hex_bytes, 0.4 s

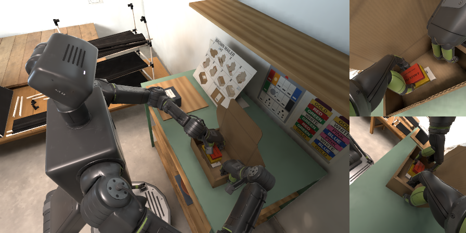R 216 784 356, 1 100 0, -41 0 91, 5, tips 15 38 123, 23 59 125, 6 58 124, -10 43 55, -22 42 51. L 175 774 495, 1 100 1, -93 2 -36, 44, tips 15 -18 124, 24 -76 126, 6 -76 125, -10 -43 56, -22 -42 51. Base. Camera 1611, -1 74 68, 100 1 0

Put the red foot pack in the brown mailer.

800800800800800800FFF8007EE806800800800800800800800800800800800800804807890804805800B2580D812807800800800800800800800800800800800800800800800
